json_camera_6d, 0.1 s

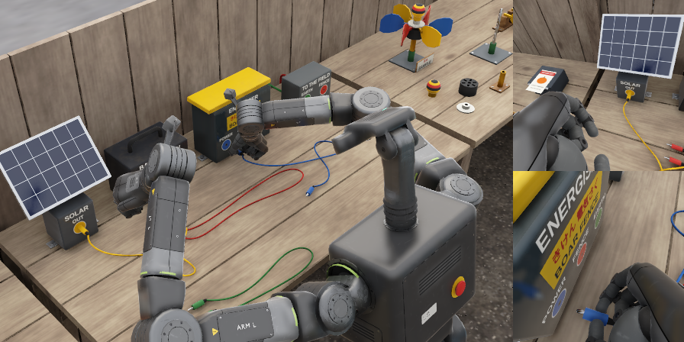R -54 -45 1967, -51 61 60, 68 -14 72, 2, tips 18 34 106, 19 57 108, 7 45 63, -10 43 56, -22 42 51. L -230 63 1436, 12 45 89, 99 1 -14, 12, tips 17 -28 106, 17 -66 108, 6 -43 74, -10 -40 66, -21 -39 59. Base. Camera 1236, 0 -78 -63
{"right": {"position": [-0.054, -0.045, 1.967], "rotation": [-0.527, -0.780, 0.339, 0.677, -0.143, 0.722], "gripper": 0.002, "thumb": [0.018, 0.034, 0.106], "index": [0.019, 0.057, 0.108], "middle": [0.007, 0.045, 0.063], "ring": [-0.010, 0.043, 0.056], "little": [-0.022, 0.042, 0.051]}, "left": {"position": [-0.230, 0.063, 1.436], "rotation": [0.067, -0.893, 0.444, 0.991, 0.006, -0.137], "gripper": 0.012, "thumb": [0.017, -0.028, 0.106], "index": [0.017, -0.066, 0.108], "middle": [0.006, -0.043, 0.074], "ring": [-0.010, -0.040, 0.066], "little": [-0.021, -0.039, 0.059]}, "base": [0.000, 0.000, 0.000]}

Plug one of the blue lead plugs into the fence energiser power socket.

{"right": {"position": [-0.064, -0.051, 1.975], "rotation": [-0.497, -0.783, 0.373, 0.708, -0.117, 0.696], "gripper": 0.000, "thumb": [0.019, 0.037, 0.104], "index": [0.020, 0.052, 0.106], "middle": [0.007, 0.044, 0.063], "ring": [-0.011, 0.042, 0.056], "little": [-0.021, 0.042, 0.051]}, "left": {"position": [-0.231, 0.064, 1.436], "rotation": [0.067, -0.893, 0.445, 0.991, 0.006, -0.137], "gripper": 0.012, "thumb": [0.018, -0.027, 0.107], "index": [0.017, -0.066, 0.108], "middle": [0.006, -0.043, 0.073], "ring": [-0.010, -0.040, 0.066], "little": [-0.021, -0.039, 0.059]}, "base": [0.000, 0.000, 0.000]}
